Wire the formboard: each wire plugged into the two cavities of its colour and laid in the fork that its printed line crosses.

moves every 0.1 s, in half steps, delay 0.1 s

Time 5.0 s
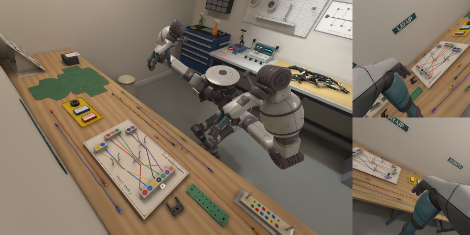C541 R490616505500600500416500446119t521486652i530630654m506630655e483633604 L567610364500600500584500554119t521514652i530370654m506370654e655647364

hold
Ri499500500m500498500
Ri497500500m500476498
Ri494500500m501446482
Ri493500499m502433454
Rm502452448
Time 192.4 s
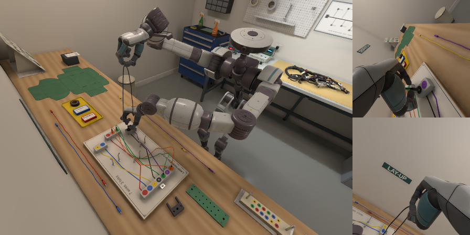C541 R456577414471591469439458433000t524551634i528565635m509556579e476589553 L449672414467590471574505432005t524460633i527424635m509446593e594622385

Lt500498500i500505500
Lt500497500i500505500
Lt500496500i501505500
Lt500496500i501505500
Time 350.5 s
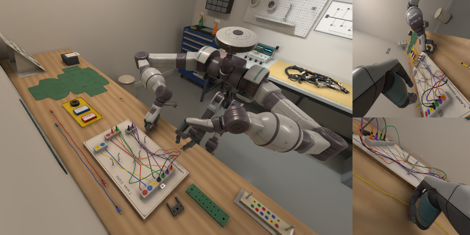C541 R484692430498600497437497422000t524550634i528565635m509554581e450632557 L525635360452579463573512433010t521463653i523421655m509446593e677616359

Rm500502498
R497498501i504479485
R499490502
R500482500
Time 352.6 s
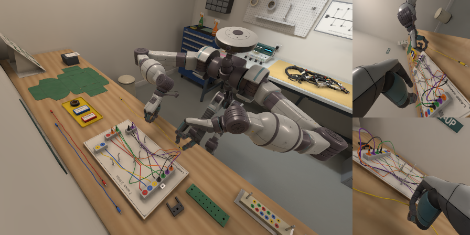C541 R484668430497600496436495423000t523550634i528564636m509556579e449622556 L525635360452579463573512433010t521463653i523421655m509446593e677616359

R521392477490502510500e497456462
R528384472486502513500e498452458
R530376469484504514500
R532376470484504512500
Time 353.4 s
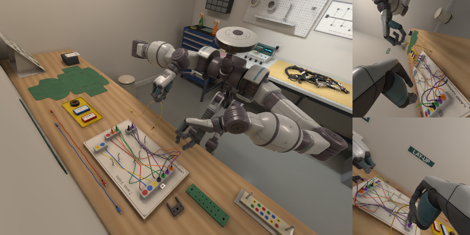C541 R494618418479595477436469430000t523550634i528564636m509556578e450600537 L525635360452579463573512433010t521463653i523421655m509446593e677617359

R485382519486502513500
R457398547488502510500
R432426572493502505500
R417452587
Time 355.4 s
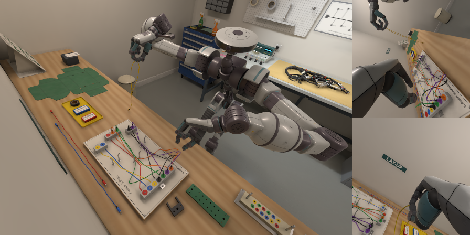C541 R460589454472591469438458434000t523550634i528564636m509556578e457602587 L525635360452579463573512433010t521463653i523421655m509446593e677617359

R500490500
R500478500
R500456500e499478486
R501438498e498468478
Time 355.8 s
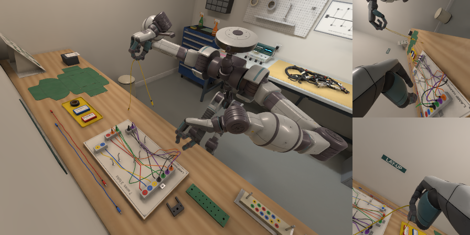C541 R459584454472591469438458434000t523550634i528564636m509556578e457600585 L525635360452579463573512433010t521463653i523421655m509446593e677617359

R496412491
R491400479 L500500500
R480400460 L490500502
R472410442 L476500507
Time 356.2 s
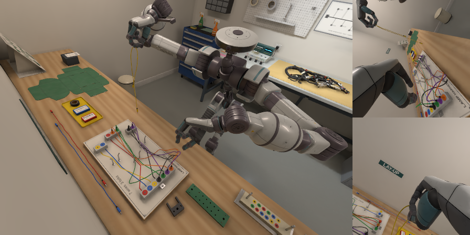C541 R458565450472591469438458433000t523550634i528564636m509556578e455591575 L524635360452579463573512433010t521463653i523421655m509446593e677616358

R458426421e495452411 L451500515
R449442405e498458410 L430500521
R442462392 L405498529
R439478384 L385498536e388488485
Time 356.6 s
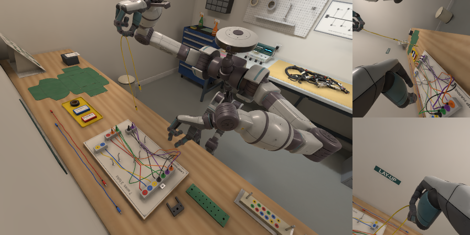C541 R448552432473591470438459433000t523550634i528564636m509556578e454582555 L511635364452580463573512433010t521463653i523421655m509446593e663616356

R437492380 L374496541e376482491
R435500379 L369496541e368486497
R437504380 L368498543e368490505
R439502381 L368494543e366490513
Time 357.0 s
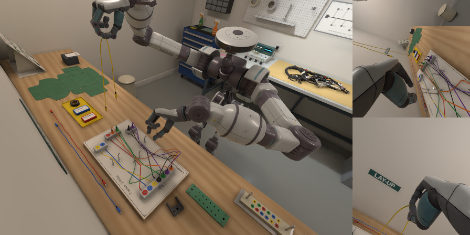C541 R435551407473591470438460433000t523550634i528564636m509556578e456579535 L484635372453580463573512433010t521463653i523421655m509446593e636613355

R442500388 L371492542e372488520
R445504394 L371496542e370490528
R452500411 L371494542e370490535
R461502429 L374496541e378492542
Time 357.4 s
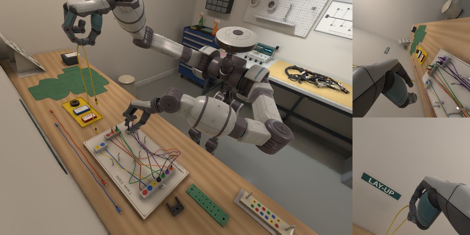C541 R424551385473591470438459433000t523550634i528564636m509556578e460576515 L457634381453580463573512433010t521463653i523421655m509446593e609611361

R474502452 L384496538e391492544
R485500469 L398492534e404492544
R491504486 L420500527e423500538
L438494519e445496532
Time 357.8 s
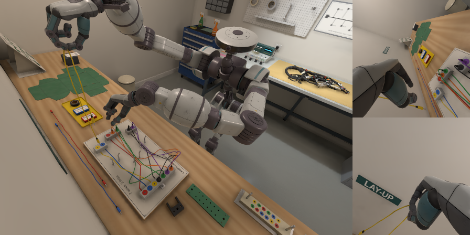C541 R420551378472591469438458434000t523550634i528564636m509556578e463575508 L436633388453580463573512432010t521463653i523421655m509446593e588609370

L458498511
L474496506
L489500503
L496498500
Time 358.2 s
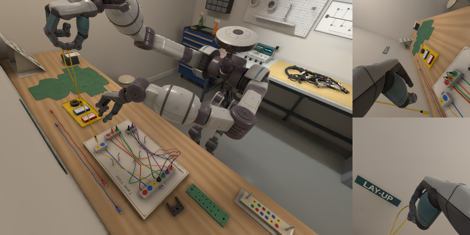C541 R420551378472591469438458434000t523550634i528564636m509556578e463575509 L430633390452580463573512433010t521463653i523421655m509446593e582609373

hold
hold
hold
R500500500
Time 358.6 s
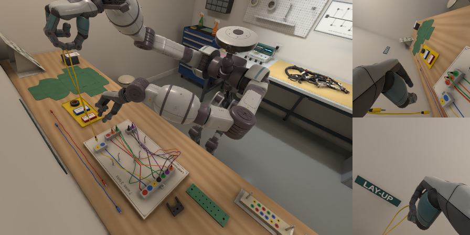C541 R420551378471591469438458434000t523550634i528564636m509556578e463575509 L429633390452580463573513433010t521463653i523421655m509446593e582609373

hold
hold
hold
hold
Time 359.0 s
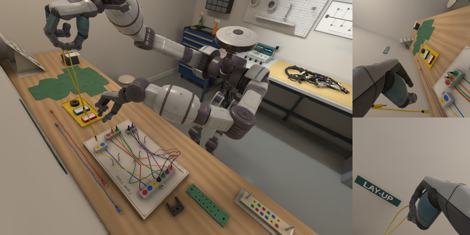C541 R420551378471591469438458434000t523550634i528564636m509556578e463575509 L429633390452579463573513433010t521463653i523421655m509446593e582609373

hold
hold
hold
hold
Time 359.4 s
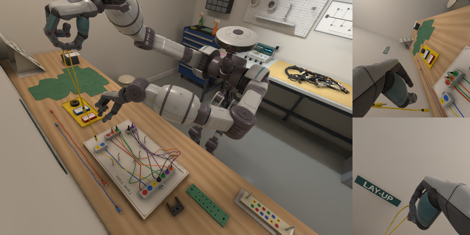C541 R420551378471591469438458434000t523550634i528564636m509556578e463575509 L429633390452579463573513433010t521463653i523421655m509446593e582609373

hold
hold
hold
hold
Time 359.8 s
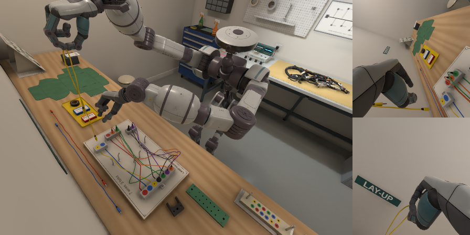C541 R420551378471591469438458434000t523550634i528564636m509556578e463575509 L429633390452579463573513433010t521463653i523421655m509446593e582609373

hold
hold
hold
hold
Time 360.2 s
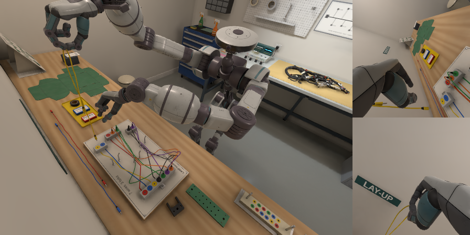C541 R420551378471591469438458434000t523550634i528564636m509556578e463575509 L429633390452579463573513433010t521463653i523421655m509446593e582609373

hold
hold
hold
L500514491
L500530479
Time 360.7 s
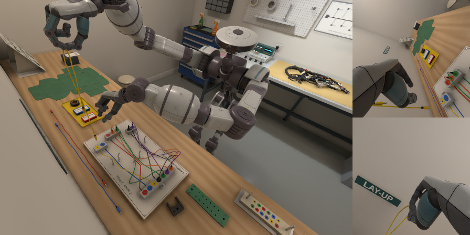C541 R420551378471591469438458434000t523550634i528564636m509556578e463575509 L429633390452579463573513433010t521463653i523421655m509446593e582610373

L496556457
L489570440
L480564440e493536505
L474542455
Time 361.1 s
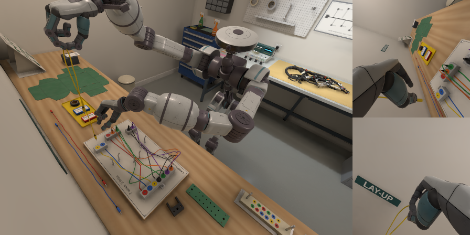C541 R420551378471591469438458434000t523550634i528564636m509556578e463575509 L428645381452580463573513433010t521463653i523421655m509446593e582618373

L477518472
L483504484
L491498491
L495500493t500497500i500502500
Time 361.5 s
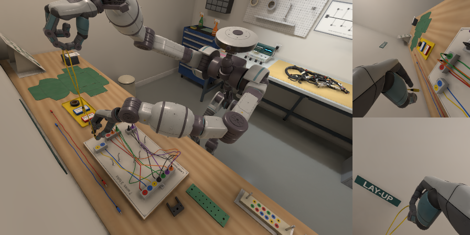C541 R420551378471591469438458434000t523550634i528564636m509556578e463575509 L424648375452580463573513432010t521463653i523421655m509446593e578619376

L495500493t500494500i500505500
Lt500498500i500501500
Lt501494499i501505499m500500498
Lt500499500i500502500m500500499
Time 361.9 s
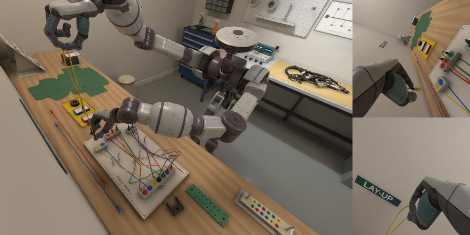C541 R420551378471591469438458434000t523550634i528564636m509556578e463575509 L423649374452580463573513433004t521459653i524424655m509446593e577619376

Lt500496500i500504500
L499500497t500497500i500504500m500500501
Lt500496500i501505500
Lt500496500i501505500
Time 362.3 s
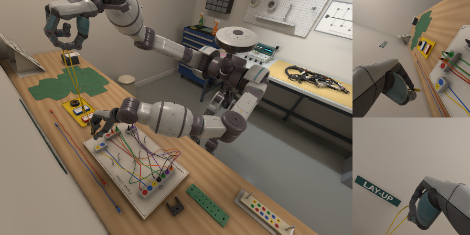C541 R420551378471591469438458434000t523550634i528564636m509556578e463575509 L423648374452580463573513433000t522455653i524429655m509446593e577619376

Lt500496500i501505500
Lt500495499i500505499m500500499
Lt501488496i502512496m500500496
Lt502482494i503517494
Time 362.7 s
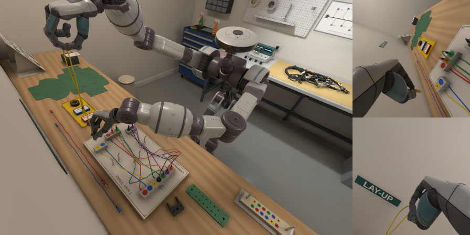C541 R420551378471591469438458434000t523550634i528564636m509556578e463575509 L423648374452580463573513433000t521454654i524431655m509446593e577619376

Lm500500496
Lm500500496
Li502516494m500500496
Lm500500496
